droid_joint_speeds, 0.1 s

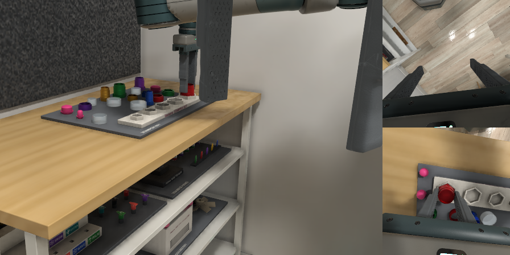R joints 79 36 98 109 99 91 98, 134 -737 54, 0 0 -100, 90 44 0, 42. L joints 103 19 -89 69 -81 99 -130, 716 115 266, 0 0 -100, 0 100 0, 128. Torso joints 645. Base. Camera 951 310 341, -60 -74 -30, -79 62 3

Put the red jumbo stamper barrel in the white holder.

[0.01, 0.02, 0.01, -0.04, -0.03, 0.02, 0.02, 0.75, 0.00, -0.01, 0.00, -0.01, 0.00, 0.00, 0.00, 0.00, 0.000, 0.000, 0.000, 0.00]
